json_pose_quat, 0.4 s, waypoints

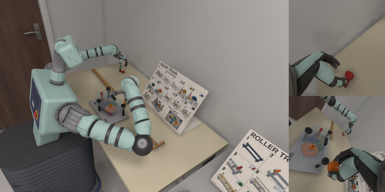R 424 -147 150, 0 -1 -100, 48 88 0, 26, tips 14 20 104, 20 60 105, 4 59 105. L 702 394 64, -1 0 -100, -98 -21 1, 39, tips 13 -13 105, 20 -65 106, 5 -65 105. Base. Camera -8 -872 807, 49 64 -59, 82 -56 7
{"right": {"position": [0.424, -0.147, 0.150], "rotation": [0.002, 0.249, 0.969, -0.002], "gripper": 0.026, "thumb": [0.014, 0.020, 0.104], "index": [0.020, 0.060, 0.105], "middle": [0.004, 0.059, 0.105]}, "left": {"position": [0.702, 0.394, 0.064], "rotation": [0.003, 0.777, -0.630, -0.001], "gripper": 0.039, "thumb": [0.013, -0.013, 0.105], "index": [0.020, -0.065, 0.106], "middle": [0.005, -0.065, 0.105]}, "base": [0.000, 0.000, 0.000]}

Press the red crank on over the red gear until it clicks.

{"right": {"position": [0.376, -0.089, 0.136], "rotation": [0.000, 0.069, 0.998, 0.000], "gripper": 0.011, "thumb": [0.015, 0.042, 0.097], "index": [0.019, 0.049, 0.102], "middle": [0.004, 0.050, 0.102]}, "left": {"position": [0.703, 0.394, 0.060], "rotation": [0.000, 0.776, -0.630, 0.001], "gripper": 0.038}}
